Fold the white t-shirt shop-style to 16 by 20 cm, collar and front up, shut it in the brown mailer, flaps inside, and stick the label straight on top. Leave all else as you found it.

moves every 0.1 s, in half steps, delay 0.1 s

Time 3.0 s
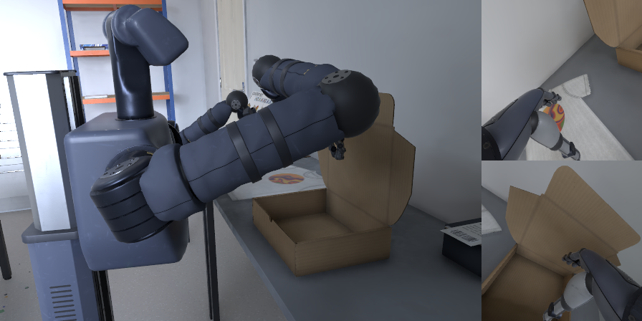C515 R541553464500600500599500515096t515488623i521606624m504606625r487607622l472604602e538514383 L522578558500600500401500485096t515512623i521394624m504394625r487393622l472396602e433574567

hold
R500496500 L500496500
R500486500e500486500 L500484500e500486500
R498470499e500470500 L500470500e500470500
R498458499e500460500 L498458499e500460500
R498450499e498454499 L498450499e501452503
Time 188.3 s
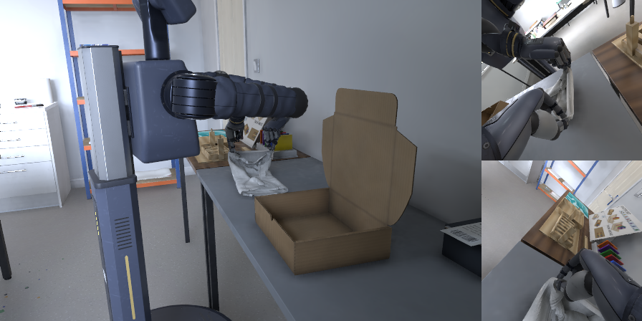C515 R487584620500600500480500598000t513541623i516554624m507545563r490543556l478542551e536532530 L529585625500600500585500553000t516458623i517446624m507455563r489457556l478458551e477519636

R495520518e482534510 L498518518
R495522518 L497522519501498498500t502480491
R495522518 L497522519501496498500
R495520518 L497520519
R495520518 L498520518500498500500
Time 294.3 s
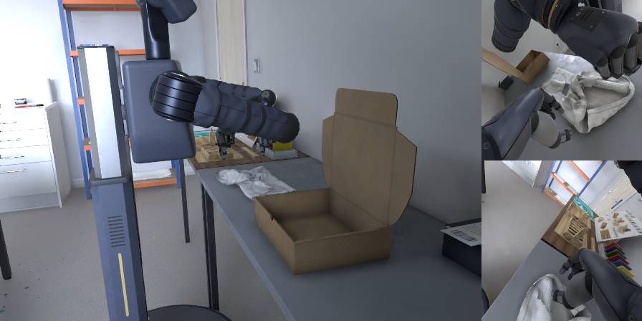C515 R479586604499600500482500598019t515523624i515570625m506544574r490540566l478540559e528545513 L519584609500600500510500600018t515476624i515430626m507456574r490460566l479460559e452521658

R493516493501530498500
R493518493500530500500
R492516495500528500500
R493516496500528500500e480526509
R492516495500530500500e474540507
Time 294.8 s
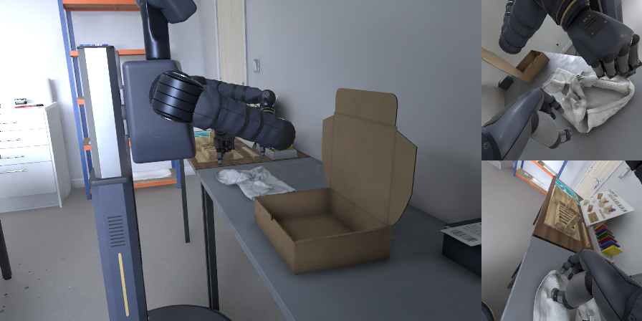C515 R477590602500600501510499599019t515523624i515570625m506544574r490540566l478540559e525552515 L519584609500600500510500600018t515476624i515430626m507456574r490460566l479460559e452521658

R493520493498530499500e471542505
R493526493498530499500e467544503
R492536495500530500500
R492540495501528498500
R494534494501524498500
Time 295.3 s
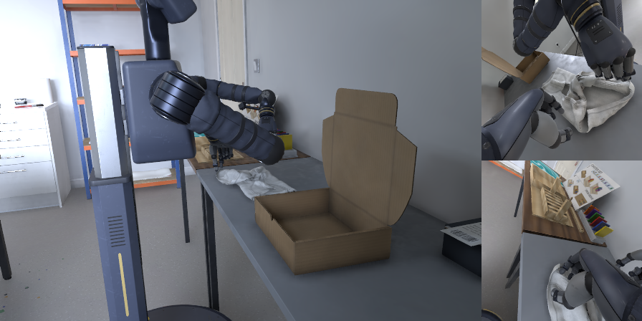C515 R475598601500600501538500592019t515523624i515570625m506544574r490540566l478540559e516563516 L519584609500600500510500600018t515476624i515430626m507456574r490460566l479460559e452521658

R495526497500518500500
R497514498
R498504499
hold
Rt500501500
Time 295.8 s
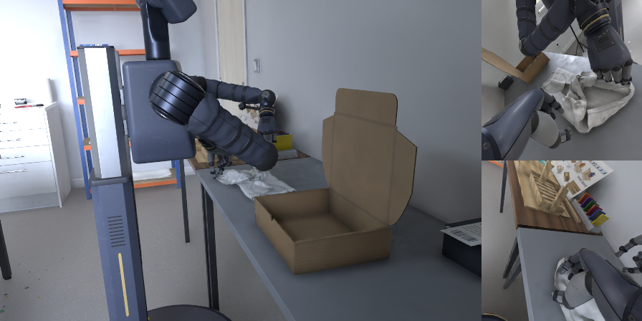C515 R474603600500600501548499588018t515524624i515570625m506544574r490540566l478540559e514565516 L519584609500600500510500600018t515476624i515430626m507456574r490460566l479460559e452521658

Rt500506499i500494499m500500499r500500499l501500499
Rt501511498i501489498m500500497r500500497l501500497
Rt501512497i501488497m500500497
R503500499t500506499i500494499m500500497r500500497l500500497
Rt499490502i499510502m500500502r500500502l500500502
Rm500500502r500500502l500499503
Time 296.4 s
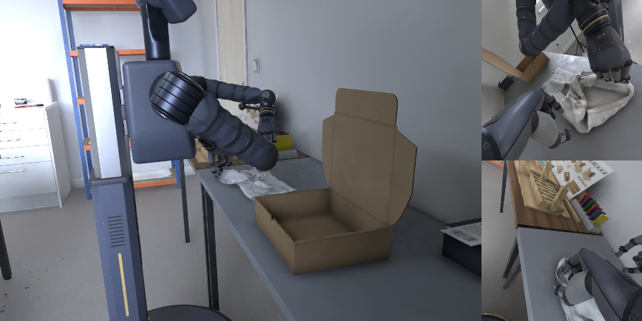C515 R474603600500600501548500588005t515532623i516562624m506543571r490540563l479540557e514565516 L519584609500600500510500600018t515476624i515430626m507456574r490460566l479460559e452521658

Rm500500502r500500502
Rm500500502r500500501
hold
R500502500
R500504500
R500506500
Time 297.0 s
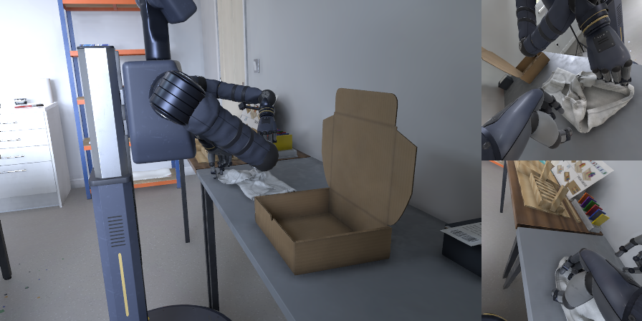C515 R474603600500600501548499588018t515523624i515570625m506543574r490540566l479539559e514565516 L519584609500600500510500600018t515476624i515430626m507456574r490460566l479460559e452521658

R500504500500502500500
R500502500
R500504500
hold
R498506499
hold
Rt500502500i499498500
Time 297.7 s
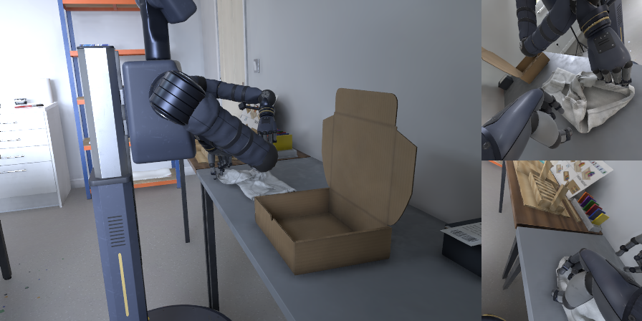C515 R474603600500600501548499587018t514524624i515570625m506543574r490540566l479539559e514566516 L519584609500600500510500600018t515476624i515430626m507456574r490460566l479460559e452521658

Rt501507499i501495499
Rt502517496i502485496m500500497r500501498l500501498
Rt502523493i503479493r500500497l501500497
Rt502521493i503481494m500500497r500500497l501501497
R500502500t502514495i502488496m500500497r500500497l501501497
R500502500t501508498i501493498m500500497r500500497
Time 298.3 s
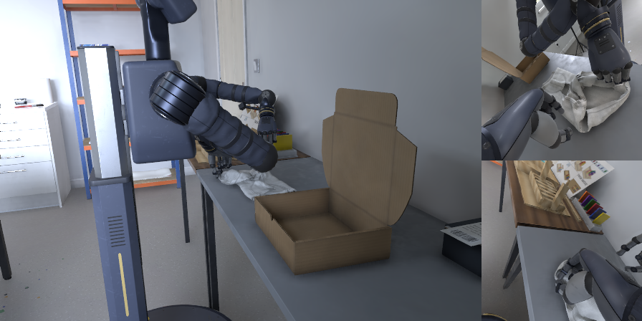C515 R474604600500600501548499587000t516540621i518554621m506543570r490540562l479540556e513566516 L519584609500600500510500600018t515476624i515430626m507456574r490460566l479460559e452522658

R501504498t500503500i500497500m500500497r500500497l500500498
Rt500501501i500499501m500500497r500500497l500500498
R501506498t499499501i499501501m500500497l500500498
Rt500499501r500500498
Rt500497501i499503501m500500501r499500500l500500501
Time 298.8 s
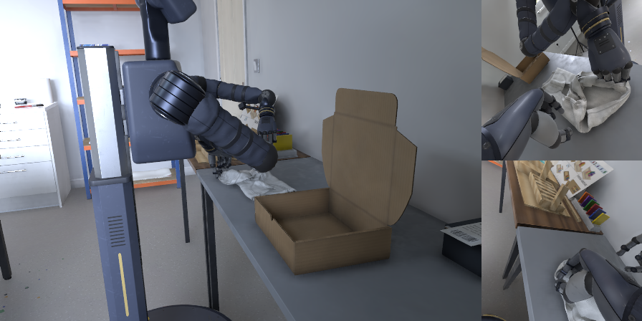C515 R474604600500600501548499588000t516540622i517555623m506544565r491540558l479540552e513566515 L519584609500600500510500600018t515476624i515430626m507456574r490460566l479460559e452521658

R501506498t500492502i499507502m500498503r500500502
Rt499489502i498509502m500500507r500500506l500499505
Rt499489502i498509502l500499504
Rt499489502i499509502r500499503
R501506498t499495502i499506502m500501503r500500503l500500503
Rt500504500i500498500m500500501r500500502l501500502
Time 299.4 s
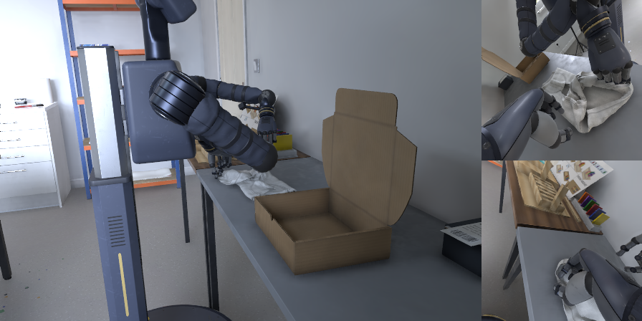C515 R474604600500600501548499587006t515532623i516562624m507543573r490540564l478539557e513566516 L519584609500600500510500600018t515476624i515430626m507456574r490460566l479460559e452521658

Rt501513497i502489497m500500498r500501499l501501499
R501506498t502518494i503484494m500500497r500500497
Rm500500497l500500497
Rt501510496i501491497m500500497r500500497l500500498
R500504500t501513495i501489496m500500497r500500497l500500498
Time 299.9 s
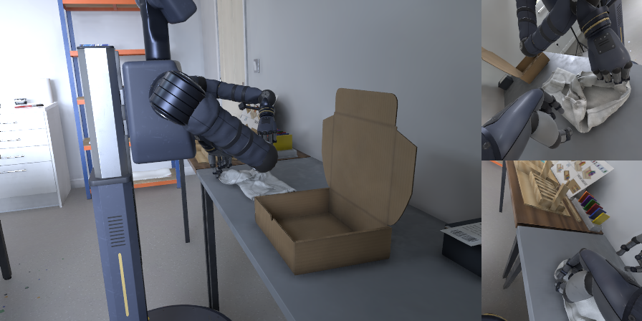C515 R474604600500600501548500587000t516541622i517554622m507544570r490540563l479540556e513566516 L519584609500600500510500600018t515476624i515430626m507456574r490460566l479460559e452522658

Rt503523489i504479489m500500497r500500497l500501498
Rt503525488i505478488m500500497r500500497l500501498
Rt504525488i505477488m500500497l500501498
R501504498t504523488m500500497r499501498l500501498
Rt504524487i505476487l500501498
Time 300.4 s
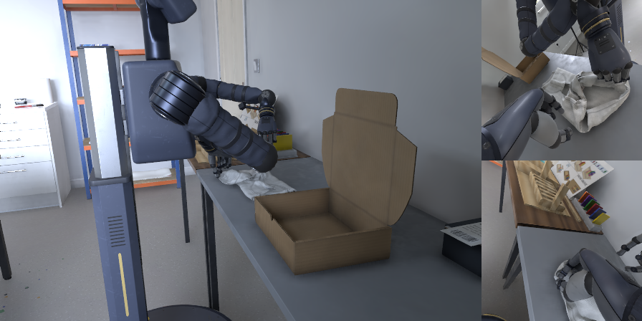C515 R474604600500600501548499587000t515544621i517553623m507544565r491540558l479541553e513566515 L519584609500600500510500600018t515476624i515430626m507456574r490460566l479460559e452521658

Rt504525487m500501498r500501499
Rr500501499
Rl500500499
Ri505475486r500501499
Rr500502499
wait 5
R502496501e504490505
R502486501e511482509
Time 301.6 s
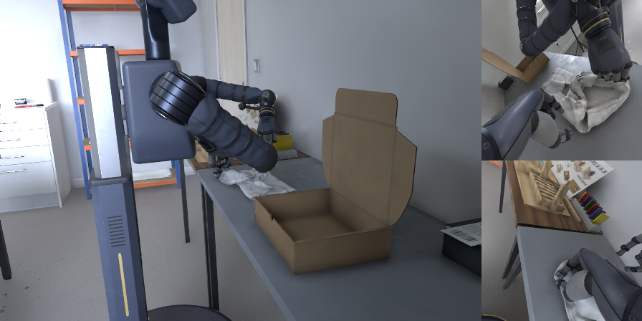C515 R474604600500600501548499587000t515544621i517553623m507545563r490543556l478542551e514565516 L519584609500600500510500600018t515476624i515430626m507456574r490460566l479460559e452521658

R501474503e510478511
R502464504e514468516
R500464504500498500500e517460518
R501476503e511472512
hold
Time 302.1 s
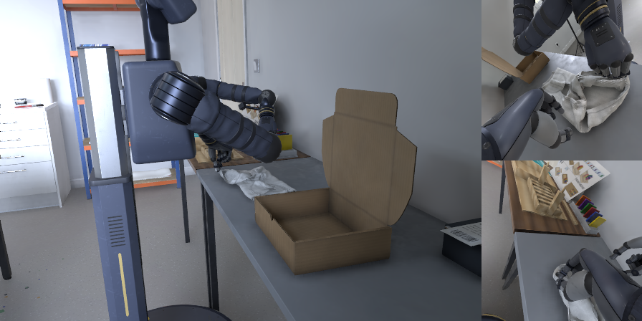C515 R474597601500600501548499588000t515544621i517553623m507545563r490543556l478542551e517557519 L519584609500600500510500600018t515476624i515430626m507456574r490460566l479460559e452522658

hold
R498500499
hold
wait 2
R502496501500494500500
R503494502500488500500e501508491
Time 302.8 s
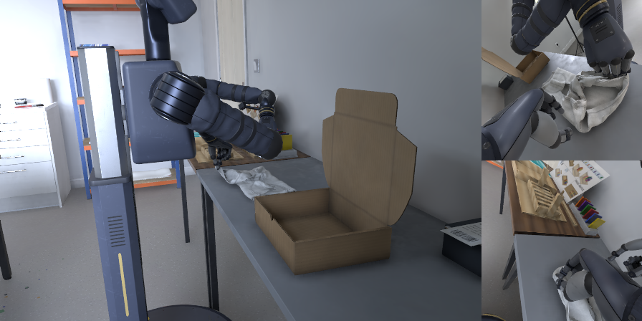C515 R474596601500600500547500588000t515544621i517553623m507545563r490543556l478542551e518557519 L519584609500600500510500600018t515476624i515430626m507456574r490460566l479460559e452522658

R505490503500482500500e500516486
R505488503500476500500e508504488
R506486502498474499500
R505484503500476500500t505525487
R506478506500476500500
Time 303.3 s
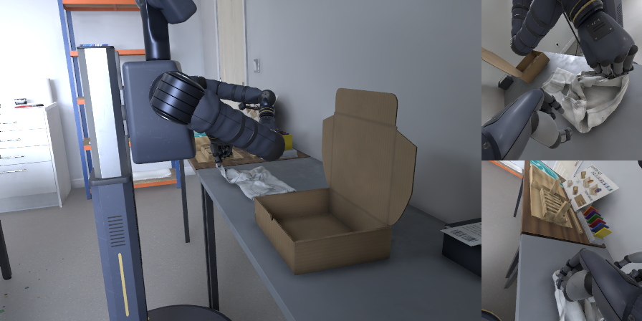C515 R476593602500600500528500596000t514544621i517553623m507545563r490543556l478542551e520557516 L519584609500600500510500600018t515476624i515430626m507456574r490460566l479460559e452522658

R506472509500474500500
R506468509500474500500e521462501
R505468508499476502500t505525487e521460501
R504466509501476503500
R504466509502474501500
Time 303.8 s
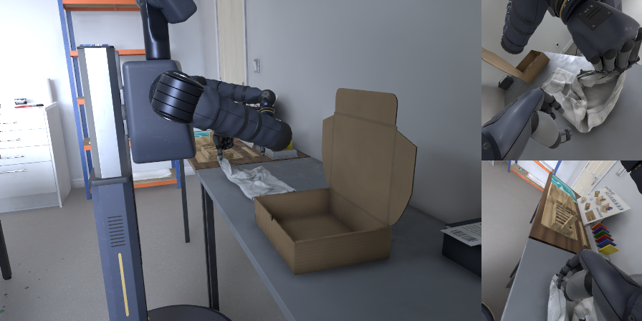C515 R477585604500600499505501600000t514545621i517553623m507545563r490543556l478542551e525548516 L519584609500600500510500600018t515476624i515430626m507456574r490460566l479460559e452521658

R505466508500474500500e517460504
R505466508500476500500e520442506
R503472507500480500500e514452504
R503480507500486500500i505474485e508468503
R501488503502492501500e504484500
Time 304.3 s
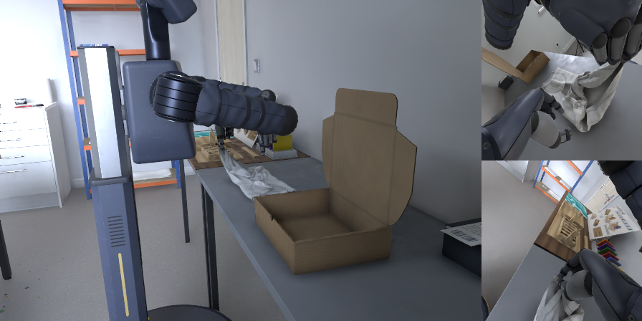C515 R478576607500600500483500599000t514545621i517553623m507545563r490543556l478542551e529537517 L519583609500600500510500600018t515476624i515430626m507456574r490460566l479460559e452521658

R500496500
hold
hold
hold
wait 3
L488508500500506500500
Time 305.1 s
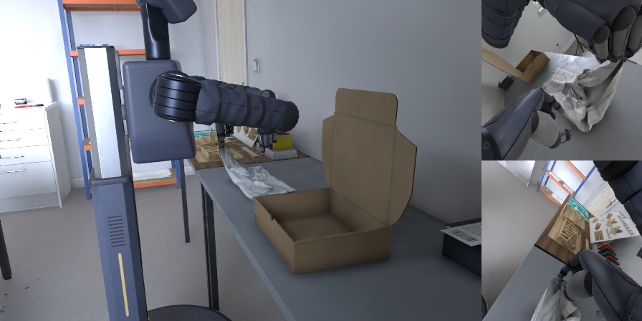C515 R478575607500600500481500598000t514545621i517553623m507545563r490543556l478542551e529536517 L519584609500600500510500600018t515476624i515430626m507456574r490460566l479460559e452521658

L475516498500512500500
L464524496500518500500
L458530495499522502500
L456532495499522502500
L457536496500520500500e486504503
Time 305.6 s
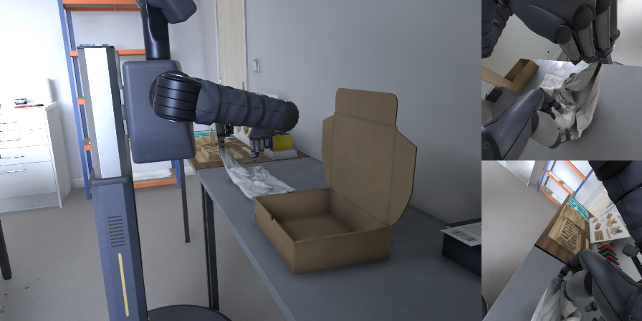C515 R478575607500600500481500598000t514545621i517553623m507545563r490543556l478542551e529537517 L509590608500600500527500596018t515476624i515430626m507456574r490460566l479460559e449524659

L468544494500514500500
L483548494
L492542495
L495532497
L495518497
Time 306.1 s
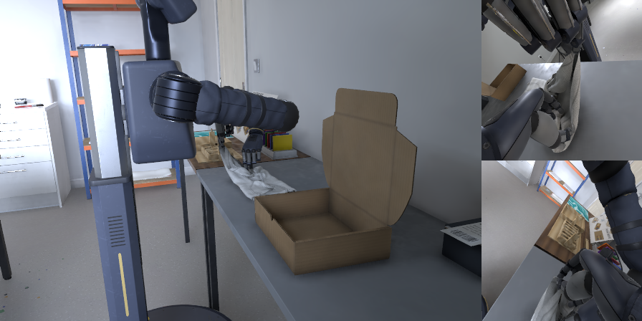C515 R478575607500600500481500598000t514545621i517553623m507545563r490543556l478542551e529537517 L504602607500600500533500594018t515476624i515430626m507456574r490460566l479460559e449527659

hold
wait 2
Lt500497500i500503499
Lt500492499i501510498m500500499r500500499
Lt501483496i502519495m500500497r500500497l500500498
Lt502477493i503524492
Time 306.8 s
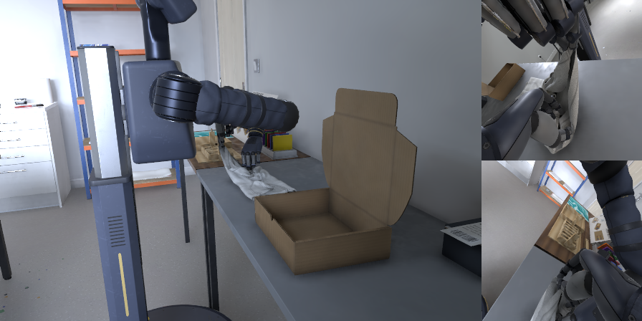C515 R478575607500600500481500598000t514545621i517553623m507545563r490543556l478542551e529537517 L504603607500600500533500595009t515471624i516437624m507456574r490460566l479460559e449527659

Lm500500497r500500497l501500497
Lt501489497i502509497m500500497r500500497
Lt501489496i502510496m500500497r500500497l501499498
Lt502485495i503514495m500500497r500500497l500500498
Li502515494m500500497r500500497l500500498
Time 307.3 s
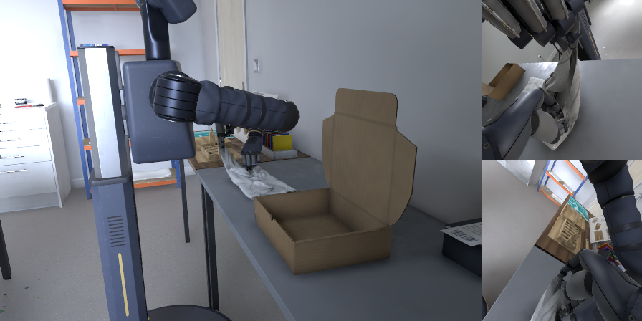C515 R478575607500600500481500598000t514545621i517553623m507545563r490543556l478542551e529537517 L504603607500600500533500595000t516461622i517446622m507456569r490460561l479460555e449527659

Lt501483493i501516493m500500497l500500498
Lt502482492i502517492m500500497r500499498l500499498
Lm500500497
Lm500499498r499499498l500499499
Li503518492r499499499l500499499
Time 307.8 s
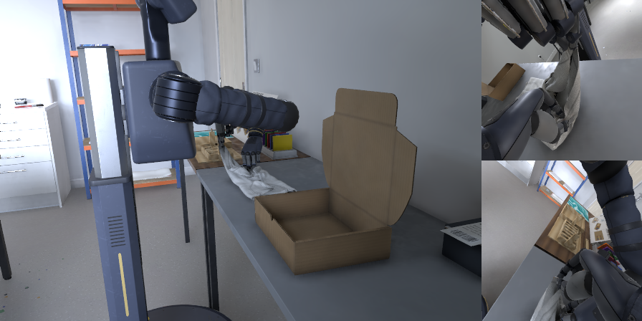C515 R478575607500600500481500598000t514545621i517553623m507545563r490543556l478542551e529537517 L504603607500600500533500595000t515461622i517447623m507456564r490459558l479459552e449527659

Lm500499499
Lt502481493i503518492r500498499
hold
Lt502480492i502518491
Lt503479492i504519491
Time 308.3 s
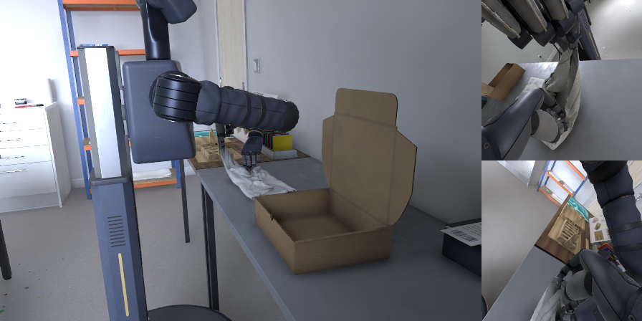C515 R478575607500600500481500598000t514545621i517553623m507545563r490543556l478542551e529537517 L504603607500600500533500595000t515461623i517447624m507455563r490457556l478458551e449527659

hold
Li504520491
Lt503479491
Li504521490
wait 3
L501492506
L502482508
L501472513
L502464515
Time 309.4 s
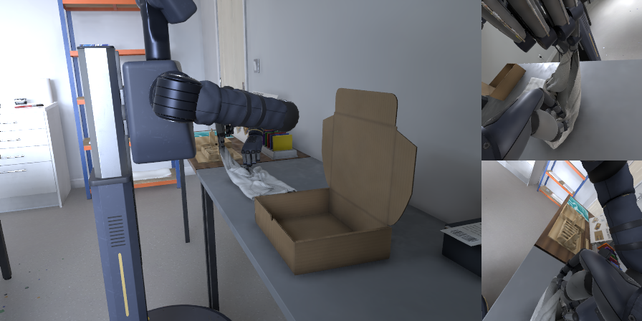C515 R478575607500600500481500598000t514545621i517553623m507545563r490543556l478542551e529537517 L504600608500600500533500595000t515461623i517447624m507455563r490457556l478458551e447526659

L504462517
L504464517500498500500
L506464513500496500500e493480503
L511462509500494500500e496480502
L512460508502494501500
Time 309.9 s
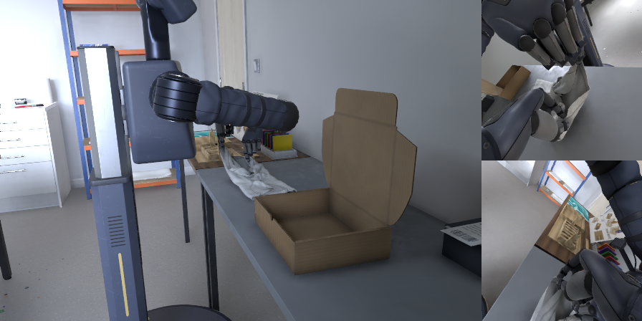C515 R478575607500600500481500598000t514545621i517553623m507545563r490543556l478542551e529537517 L505590612500600500531500595000t515461623i517447624m507455563r490457556l478458551e445522660

L509462508502494501500
L511462509500492500500
L512462508500492500500
L512462508500494500500
L510464506500494500500
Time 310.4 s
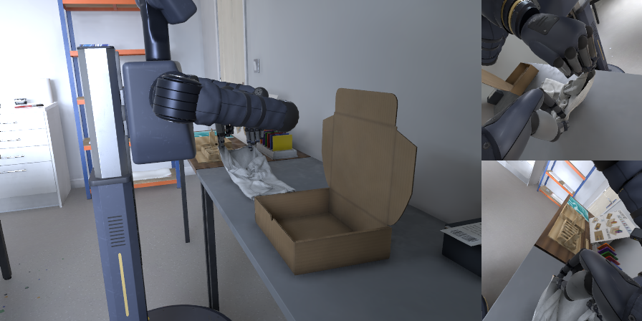C515 R478575607500600500481500598000t514545621i517553623m507545563r490543556l478542551e529537517 L509579615500600500524500597000t515461623i517447624m507455563r490457556l478458551e444519660

L508470505500494500500
L507476504500496500500
L503488502
hold
L500500500
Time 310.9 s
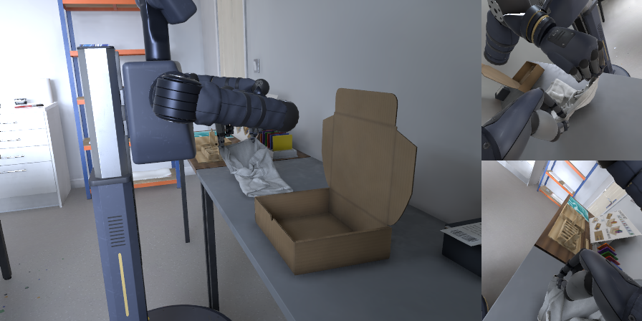C515 R478575607500600500481500598000t514545621i517553623m507545563r490543556l478542551e529537517 L510573616500600500521500598000t515461623i517447624m507455563r490457556l478458551e444518660

hold
hold
R498506503 L497506508500496500500
R498512506498500499500 L496516517500494500500
R498516511 L493526526500492500500
R499518513 L490530534500490500500
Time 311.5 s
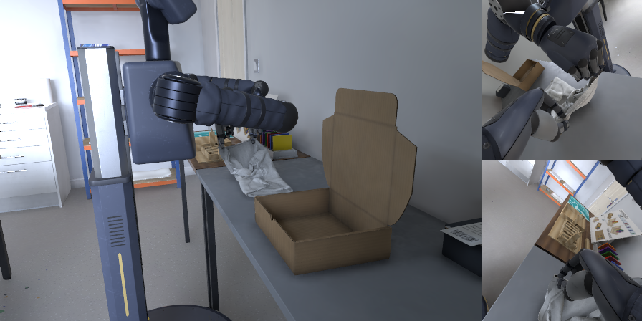C515 R478578608500600500481501598000t514545621i517553623m507545563r490543556l478542551e528537518 L510576620500600500517500599000t515461623i517447624m507455563r490457556l478458551e442519661

R498520515 L489532536500490500500
R499522513 L490534534500490500500
R497524512 L492538528500490500500
R496526510 L492540523502490501500
R497528508 L493542522502490501500e490502501
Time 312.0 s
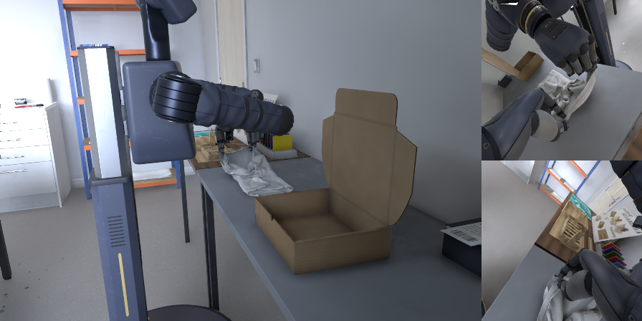C515 R477584612500600499481501598000t514545621i517553623m507545563r490543556l478542551e525541521 L507586628500600500507500600000t515461623i517447624m507455563r490457556l478458551e437522661

R499528509 L493542522500492500500e493502500
R499530509 L493542522500492500500
R499528509 L494542520500492500500
R497522508 L495534518501492498500
R500516504e491520499 L495526511501494498500
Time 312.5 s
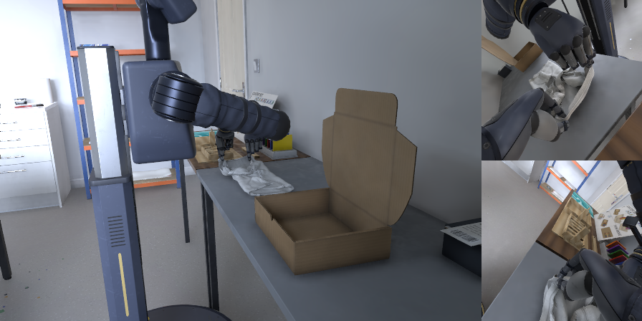C515 R477592614501600499481501598000t514545621i517553623m507545563r490543556l478542551e523544522 L505598634500600500499500600000t515461623i517447624m507455563r490457556l478458551e436524661

R499508502 L497512505
L499502502
hold
L500500500
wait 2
R501500498
hold
R500500500 L501502498t502482492i503517492m500501501r500500501l500500501
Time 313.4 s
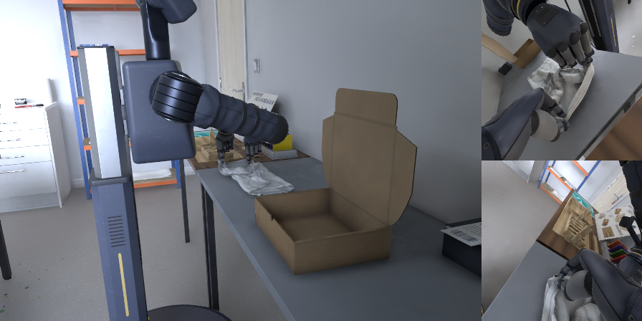C515 R477593615501600500481500598000t514545621i517553623m507545563r490543556l478542551e522546521 L505599635500600500497500600000t515461623i517447624m507455563r490457556l478458551e435524661

L503508495t501496498i500502498m499499504r500500503
L503500495t500510501i499487501m499501509r500502508l501502504
L504484498t500515501i498483501m500501509l501503507
L508472498t500515502i499484502r500501505
L513470499t500508501i499493501m500501503r500501503
